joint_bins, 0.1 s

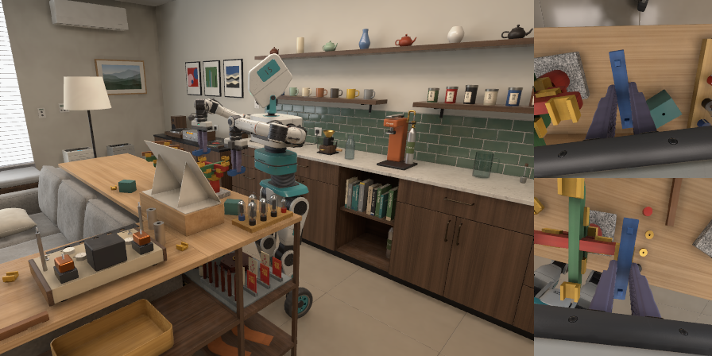R joints 118 30 -99 92 -66 95 40, 458 -127 263, 0 0 -100, 36 -93 0, 19. L joints 103 39 -88 118 -76 94 -80, 370 130 190, -1 -1 -100, -36 93 0, 19. Torso joints 408. Base. Camera 1136 1720 661, -49 -82 -28, -86 52 0

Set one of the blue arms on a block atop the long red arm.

128 128 128 128 128 128 128 17 128 128 128 128 128 128 128 16 128 128 128 128
